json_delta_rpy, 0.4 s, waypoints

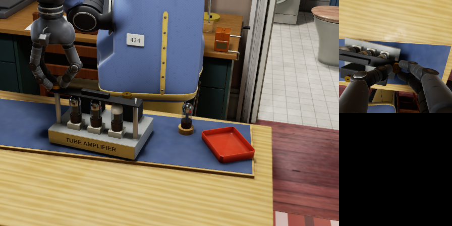R 617 -235 192, -1 0 -100, -13 -99 0, 13, tips 0 -19 176, 15 18 178, -15 16 177. Camera 1725 33 725, -87 3 -49, 1 100 5

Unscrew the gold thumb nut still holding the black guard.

{"arm": {"position": {"x": -1.7, "y": 0.1, "z": -0.7}, "rotation": {"roll": 0.2, "pitch": -0.2, "yaw": 46.4}, "grip": 0.00, "thumb": {"thumb_x": 0.0, "thumb_y": 10.2, "thumb_z": -4.0}, "index": {"index_x": 0.0, "index_y": -8.9, "index_z": -3.0}, "middle": {"middle_x": 0.0, "middle_y": -6.8, "middle_z": -3.0}}}
